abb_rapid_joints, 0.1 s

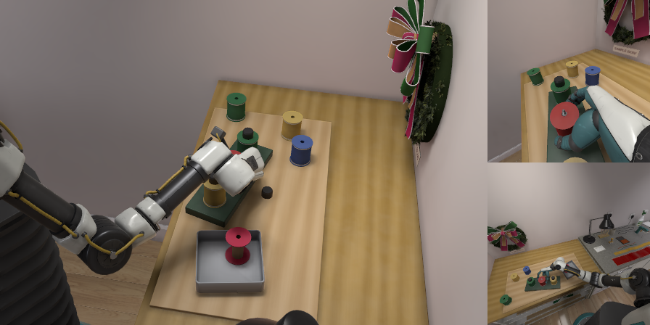R joints 21 20 85 52 -61 19, 586 -243 960, 12 69 -72, 99 -16 1, 65, tips 15 6 124, 23 85 126, 6 86 126, -10 43 57, -22 41 51. Torso joints 446. Base. Camera -198 -976 1945, 55 49 -67, 69 -73 3
MoveAbsJ [21.4,20.3,85.5,52.1,-61.3,19.4], vmax, fine, tool0;
g_MoveTo 64.8;
Set_thumb [15.0,5.9,124.4];
Set_index [23.4,85.4,125.8];
Set_middle [6.4,85.9,125.7];
Set_ring [-9.8,42.6,57.1];
Set_little [-21.9,41.2,51.2];
Set_torso [445.9];
Set_base [0.0,0.0,0.0];

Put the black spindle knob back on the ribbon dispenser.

g_MoveTo 66.8;
Set_thumb [15.0,6.1,124.4];
Set_index [23.4,87.7,125.7];
Set_middle [6.3,88.4,125.7];
Set_ring [-9.8,40.8,61.2];
Set_little [-21.4,40.3,55.1];
Set_base [0.1,0.0,0.0];
